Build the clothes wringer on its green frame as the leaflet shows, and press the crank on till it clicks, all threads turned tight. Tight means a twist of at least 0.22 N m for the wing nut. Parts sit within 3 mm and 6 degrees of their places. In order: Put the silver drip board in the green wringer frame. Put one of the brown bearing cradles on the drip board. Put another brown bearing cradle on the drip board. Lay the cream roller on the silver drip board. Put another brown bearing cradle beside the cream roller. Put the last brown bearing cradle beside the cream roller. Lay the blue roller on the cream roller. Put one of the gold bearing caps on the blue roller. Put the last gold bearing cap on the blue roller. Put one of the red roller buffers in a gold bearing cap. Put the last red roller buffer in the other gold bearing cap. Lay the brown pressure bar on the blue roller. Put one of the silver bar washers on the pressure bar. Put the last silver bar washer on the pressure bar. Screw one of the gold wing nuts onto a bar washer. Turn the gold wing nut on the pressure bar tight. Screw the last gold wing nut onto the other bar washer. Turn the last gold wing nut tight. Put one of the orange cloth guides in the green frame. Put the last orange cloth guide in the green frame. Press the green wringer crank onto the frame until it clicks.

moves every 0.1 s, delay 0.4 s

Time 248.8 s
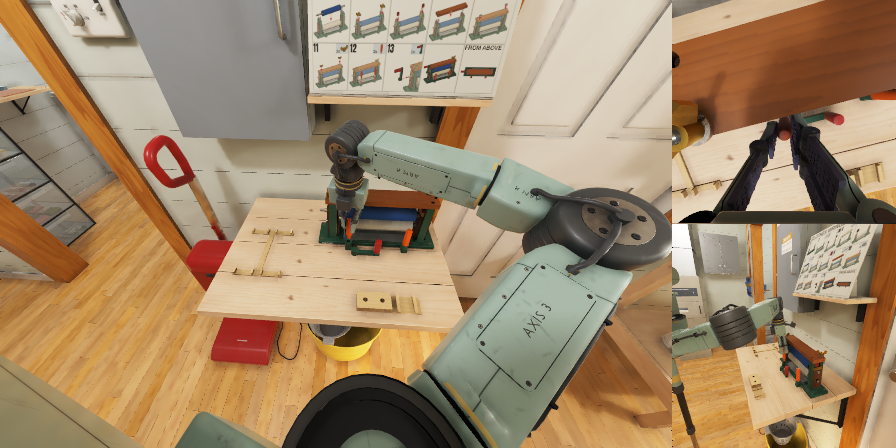C543 R515607365506598517594500466016e580550296 E521543

hold
R500501500499500500500
R500502500498500501500
R500502500497500501500
R500502500
R500502500498500501500
R500502500498500501500
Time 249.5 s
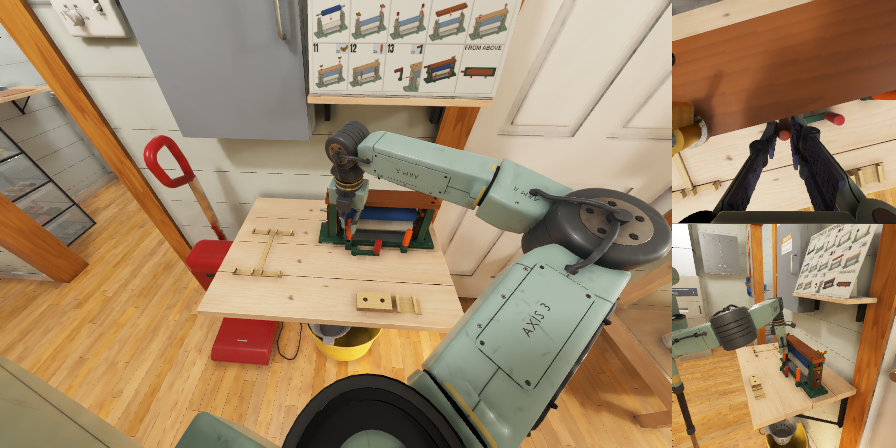C543 R515607365506599516594500466016e580551296 E521543

R500504501
R500506501
R500508500
R500509500
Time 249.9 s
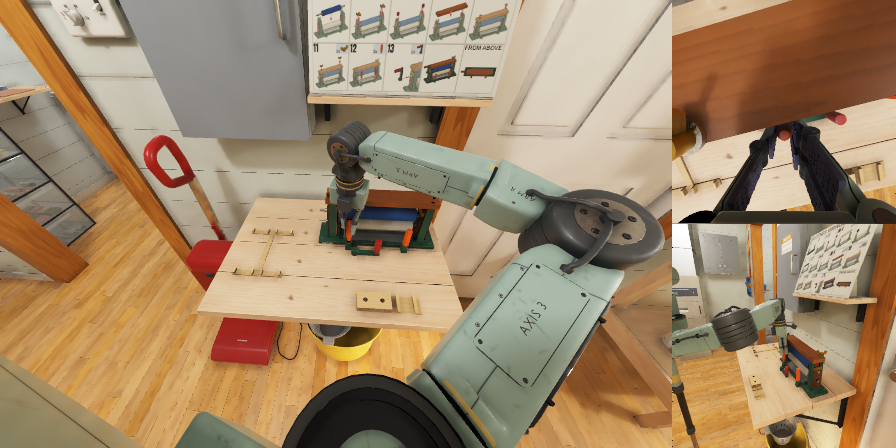C543 R515608365504599513594500466016e580551297 E521543

R500508500
R500507500
R500505499
R500504500
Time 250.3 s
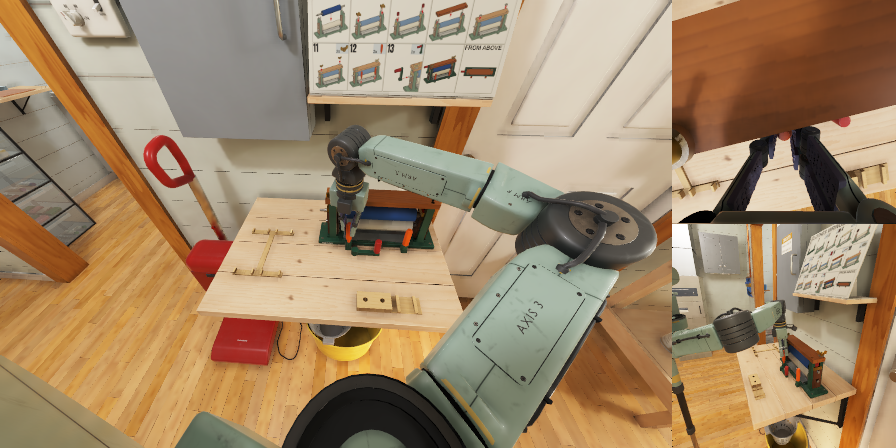C543 R515611365504599512594500466016e580553298 E521543

hold
hold
hold
R500501500500500500510
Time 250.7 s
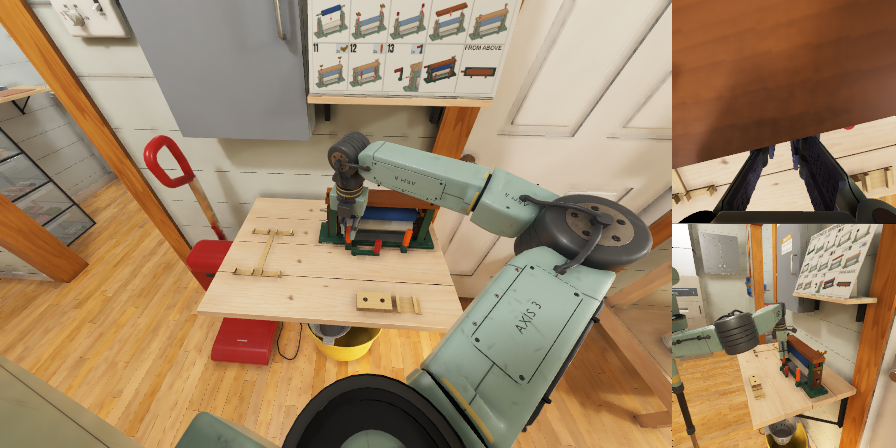C543 R515614365504599512594500466016e580554298 E521543

R500501500500500500509
hold
hold
hold
hold
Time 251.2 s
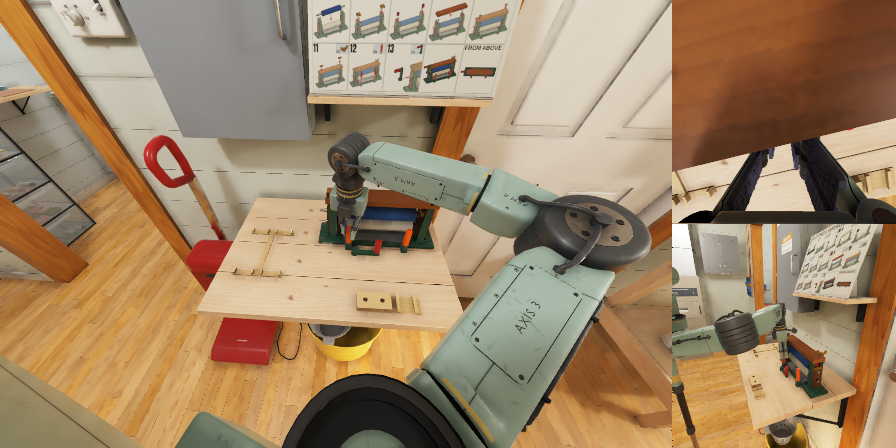C543 R515614365504599512594500466019e580554298 E521543

R500490499
R500481497500501500505
R499478493500505501500
R499480488500511502500e504493491
R500488478501522505500
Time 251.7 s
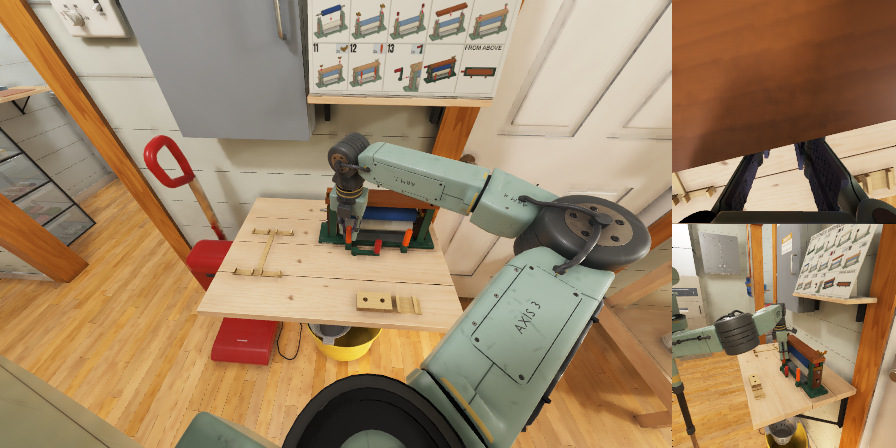C543 R515614365504599511594500466025e580554298 E521543

R502499469501531507500
R504505467501536509500
R506506472500537510500
R508507483499537511500
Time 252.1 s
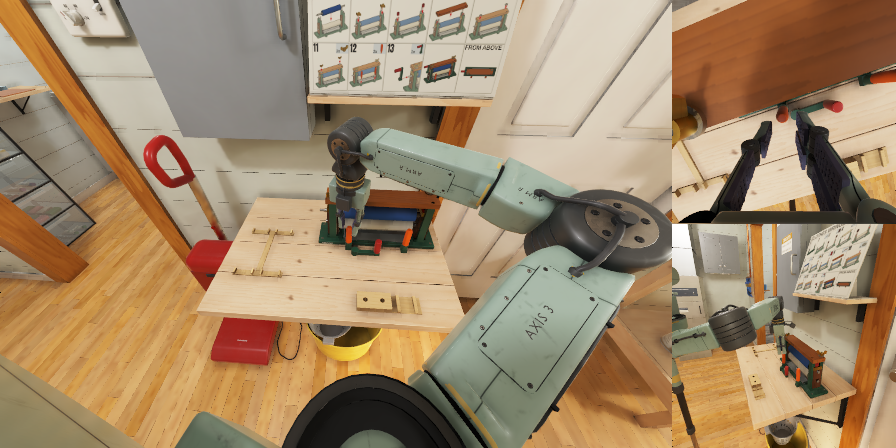C543 R515605361503599512589503455030e581550295 E521543

R510507494498537511500
R511508506498536511500
R511509514497532511500
R508508518498524509500e504510500
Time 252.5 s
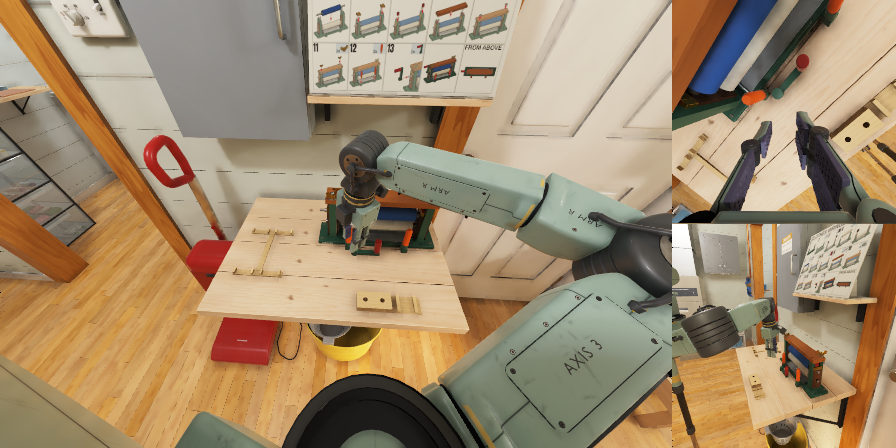C543 R517607349496599514554513417030e587549283 E521543

R506506518498517506500
R503503514499510504500
R501502510499506502500
R500501507500504501500
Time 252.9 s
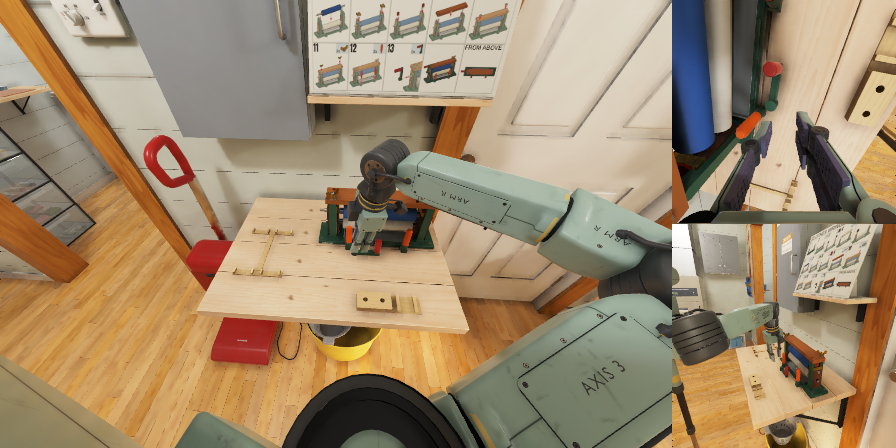C543 R521610352487598514505515401030e590550277 E521543

R500501504
hold
hold
hold
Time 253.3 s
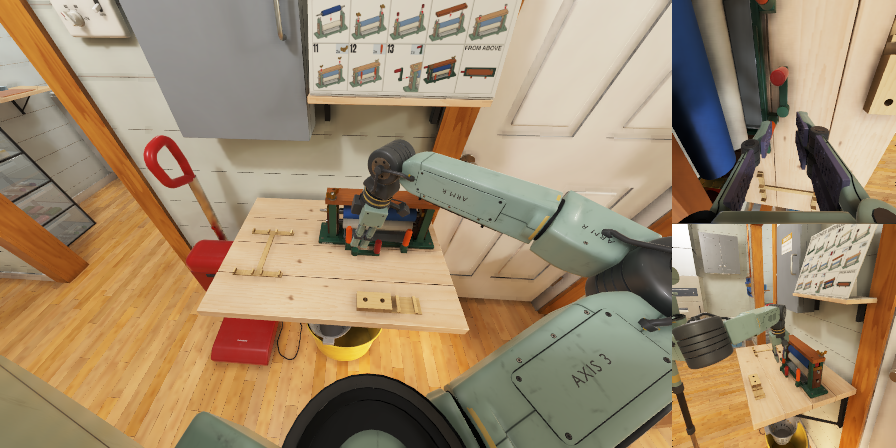C543 R522612357484598515491513401030e591553279 E521543

R499508502500501501500
R498517503
R498523504500501500500
R498524504
R498523503
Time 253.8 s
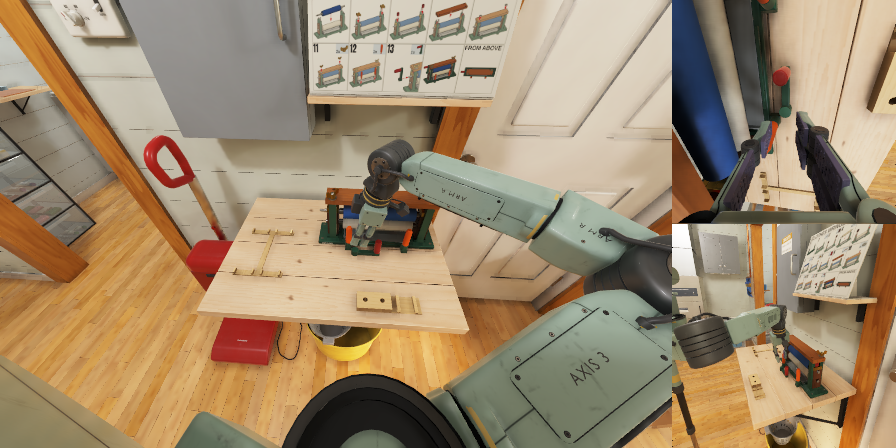C543 R522612358484598515490514401030e590553279 E521543

R498521502
R498516502
R499510501
R499506500
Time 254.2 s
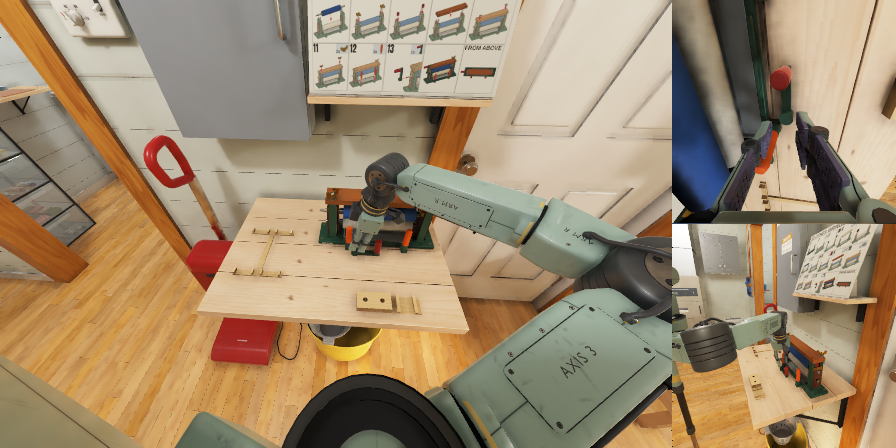C543 R522619359484598515488514402030e590556282 E521543

R500503500
hold
hold
R500500500500500500479
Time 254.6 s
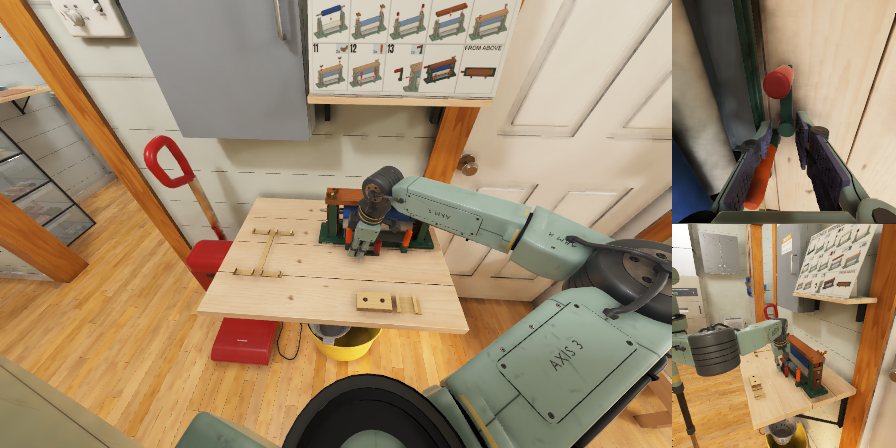C543 R521628360484598516488514402030e590559283 E521543

hold
hold
hold
hold
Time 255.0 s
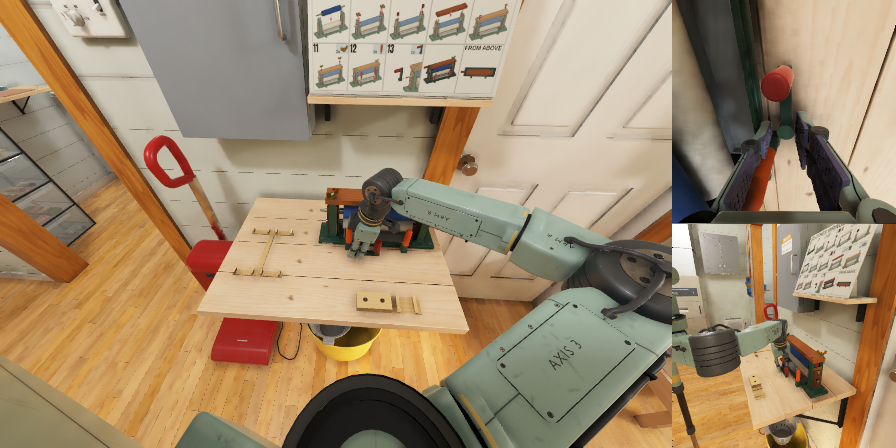C543 R521629360484597516488514402030e591560283 E521543

hold
hold
hold
R500492497
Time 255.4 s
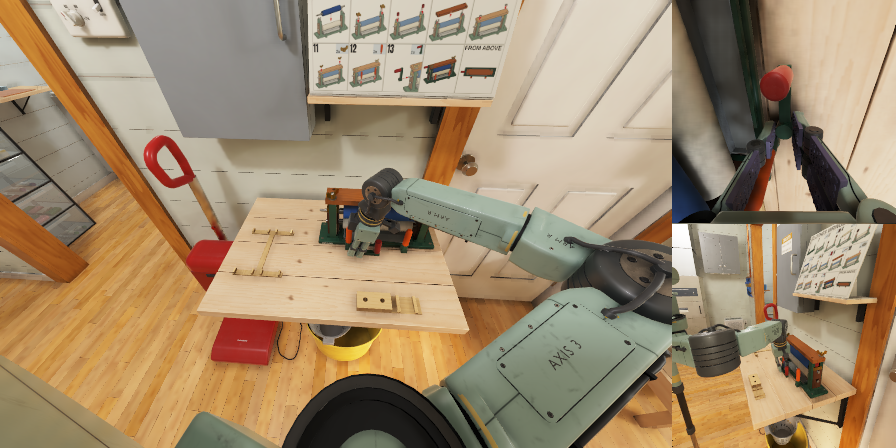C543 R521629360484597516488514402021e590560283 E521543

R500483493
R500478488
R499478484
R499482483
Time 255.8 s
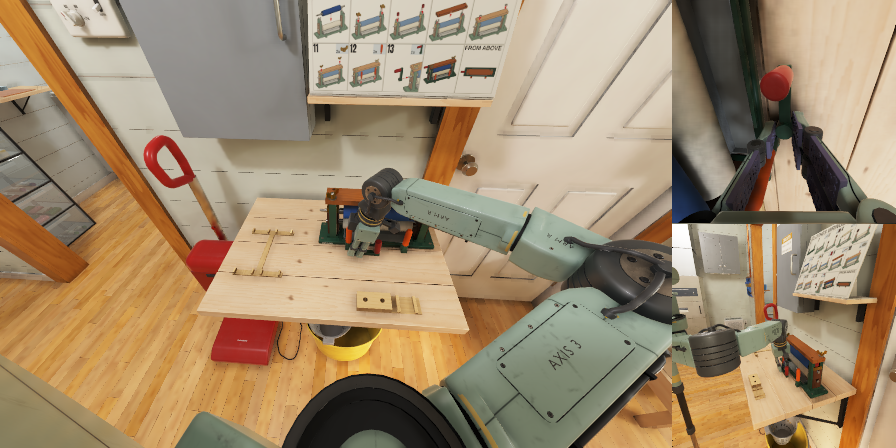C543 R521628360484598515488514402020e590560283 E521543

R498487484e503496489
R498492490
R499496495
R500498498
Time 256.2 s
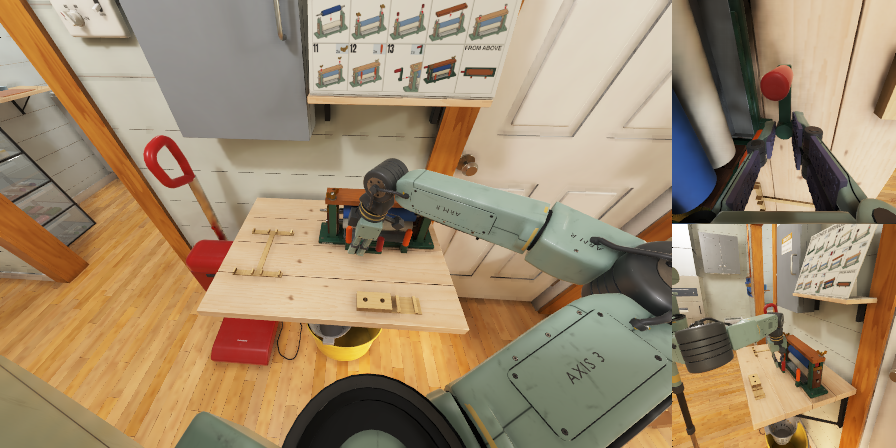C543 R520620355484597516488514402020e591555279 E521543

hold
hold
hold
B499501500
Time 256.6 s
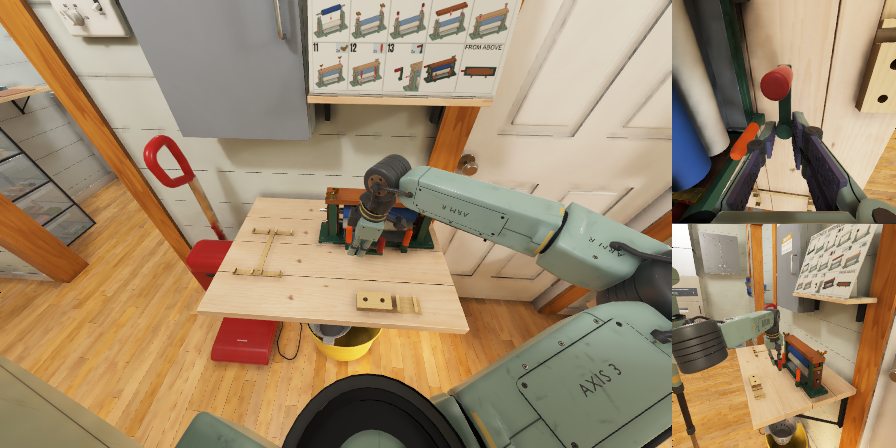C543 R520616351484597516488514402020e592554276 E521543

B497505500
B493511501
B490517502
B486522503
B483527503
B480531503
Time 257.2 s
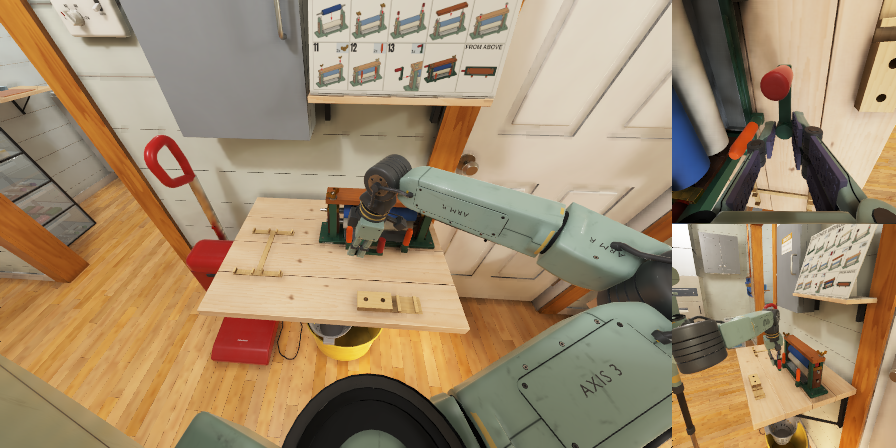C543 R520616351484597516488514402020e591554276 E521543

B478535504
B476538505
B475541505
B474542504
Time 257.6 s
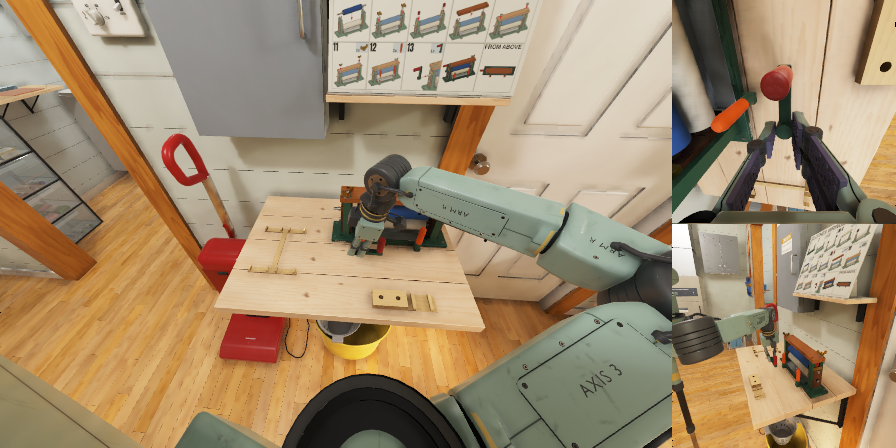C543 R520616351484597516488514402020e592554276 E521543

B473543504
B473542505
B473542505
B475540505
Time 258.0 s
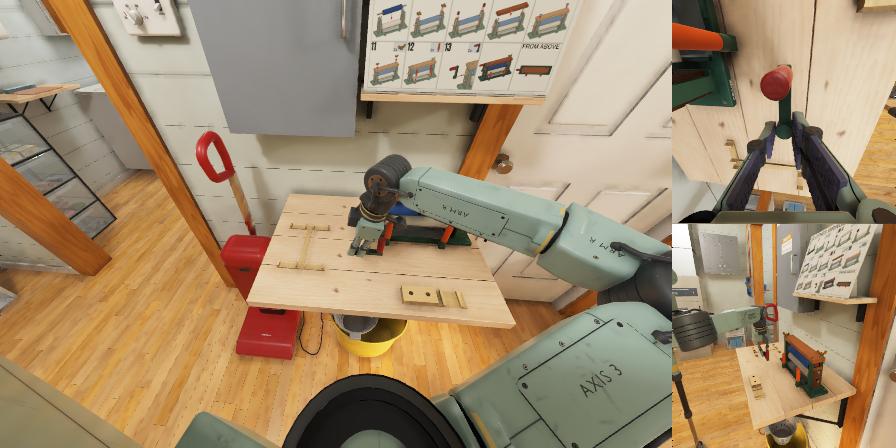C543 R520616351484597516488514402020e589554275 E521543

B477538504
B478536504
B480531503
B483526503
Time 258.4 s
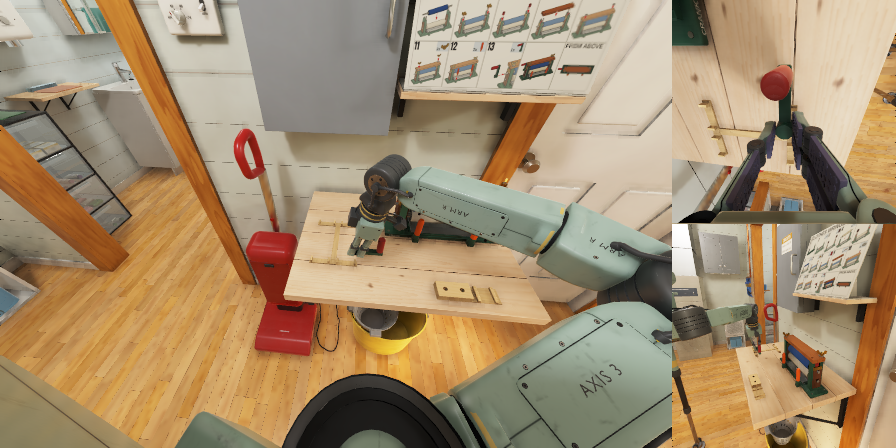C543 R520616351484597516488514402020e592554276 E521543

B486522502
B489517502
B493511501
B497506501
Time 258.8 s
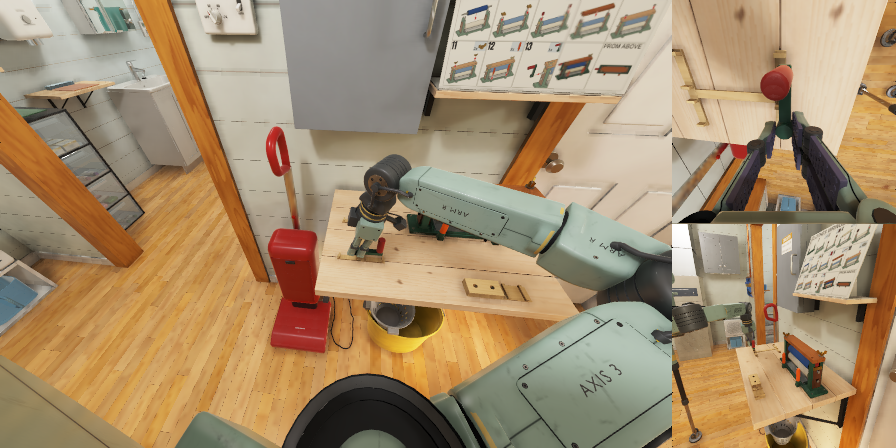C543 R520616351484598516488514402020e591554275 E521543

hold
hold
hold
hold
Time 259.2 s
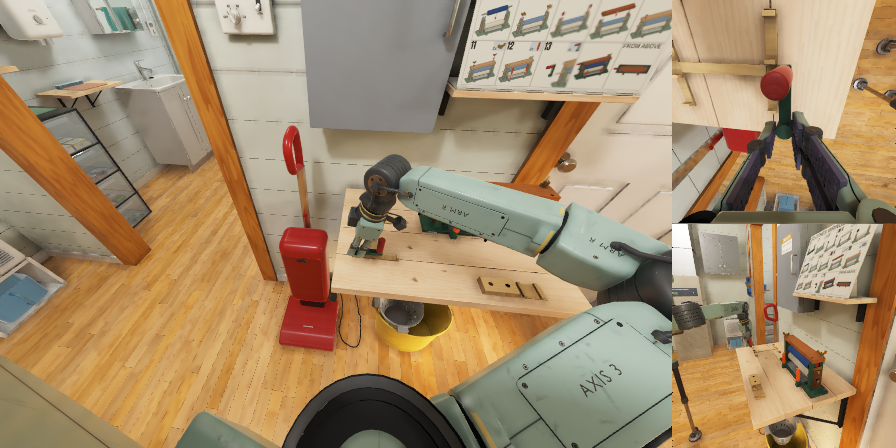C543 R520616351484598516488514402020e592554276 E521543

hold
R509499508500500494500
R521498517499500486500e488484516
R532496527498500476500e481488532
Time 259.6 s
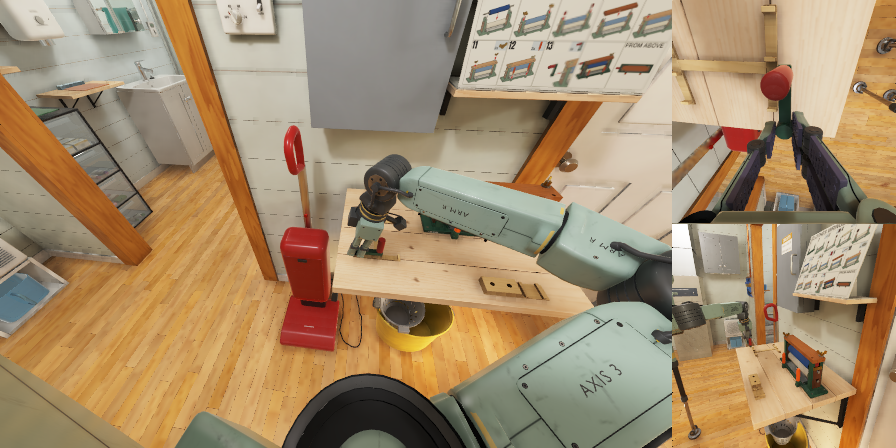C543 R520616351484597516488514402020e592554276 E521543

R539495533498501468500e476494542
R542494535498501463500e468486544
R543493534497501462500e461479542
R544491533497501461500
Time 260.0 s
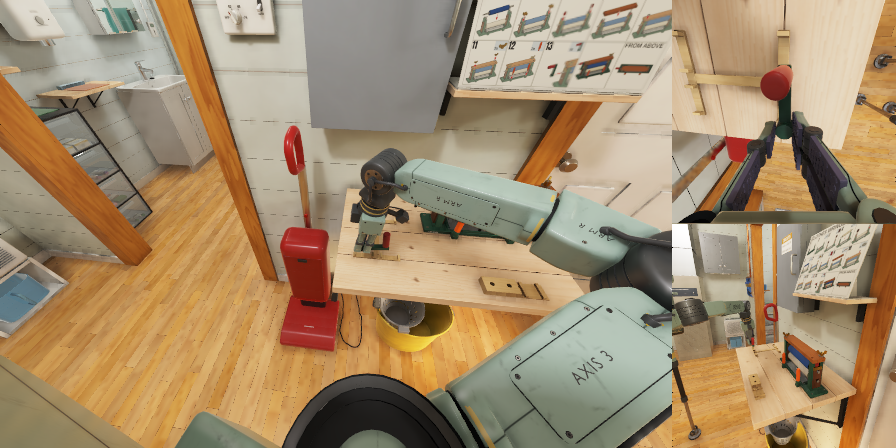C543 R524616354493599515490514402020e590551279 E521543

R543491532497501461500
R541490531496501460500
R539490530496501461500
R535491527496501464500
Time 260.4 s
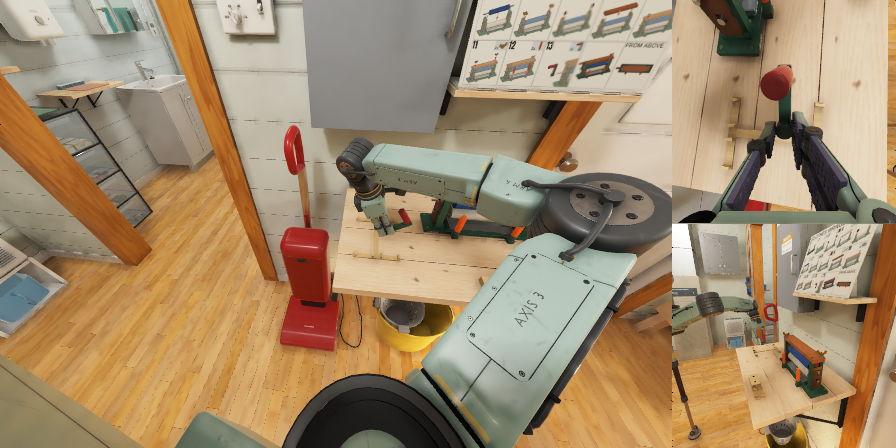C543 R544614370546588508496512401020e578545296 E521543

R531492523497500468500
R522494518497500475500
R515496512498500482500
R509498508499500489500
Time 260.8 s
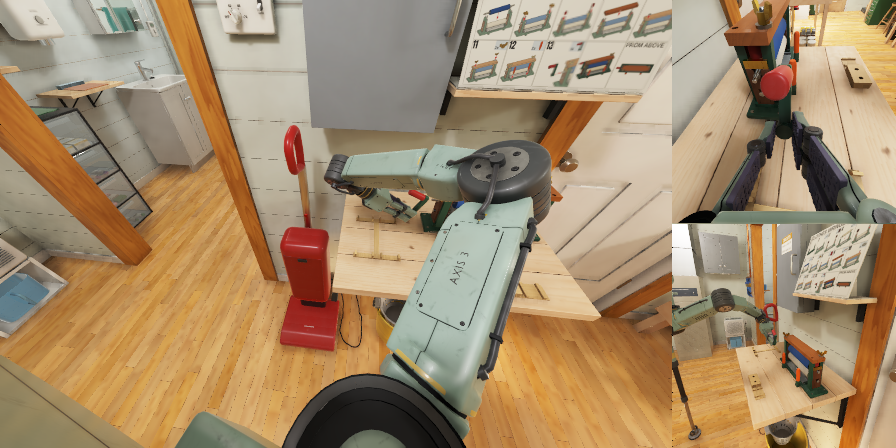C543 R561610382586551502499506400020e561543312 E521543

R506500505499500494500
R504500503500500496500
R502500502
R501500501500500499500
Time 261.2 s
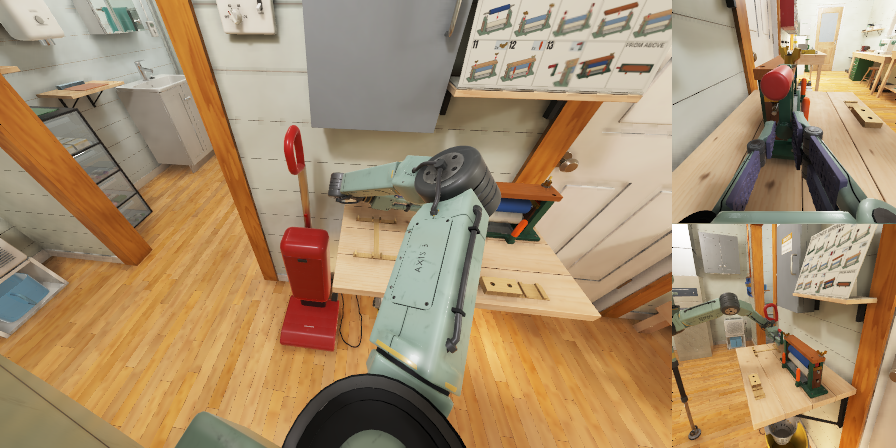C543 R570608388598521499499502400020e551549321 E521543

hold
hold
hold
hold
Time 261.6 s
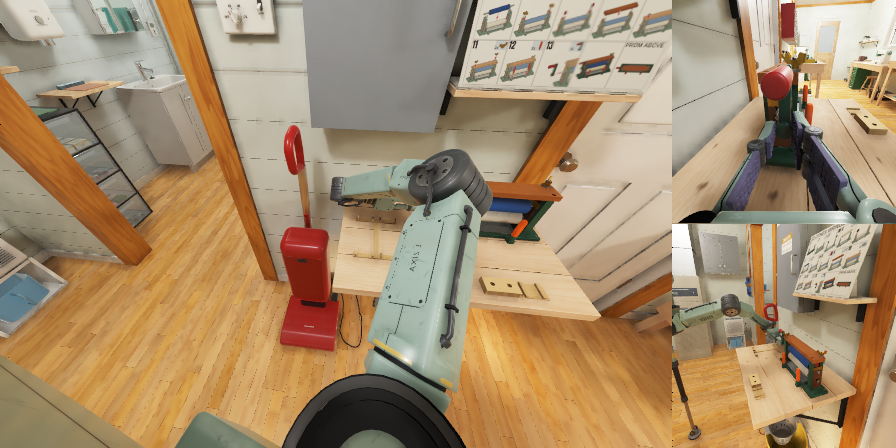C543 R571608390599516499499502400020e549551323 E521543

R501500500
R502500502
R503499504
R503499505499499500500
R503500505
R503500505
R504499504
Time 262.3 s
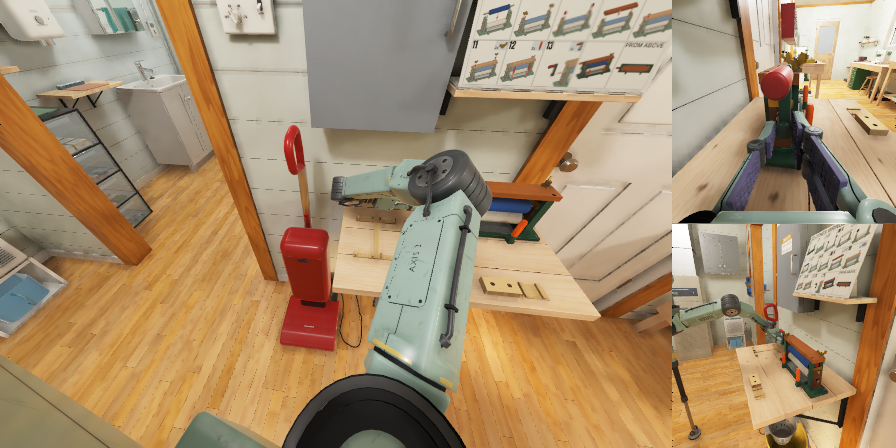C543 R572608390599516499499502400020e549551323 E521543

R505499501
R505500499
R505500499
R505500500
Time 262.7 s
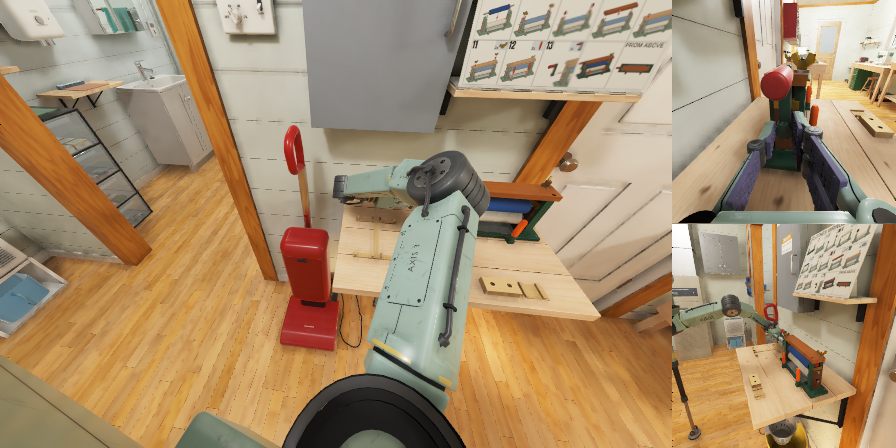C543 R573608392599517500500501400020e549552323 E521543

R505500500
R505500499
R505499499
R504499499
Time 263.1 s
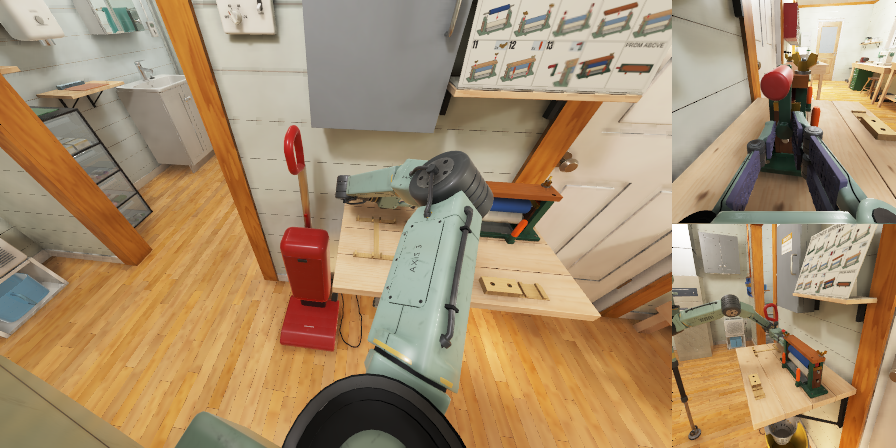C543 R575607392599516500500501400020e550552323 E521543

hold
hold
hold
R501500500
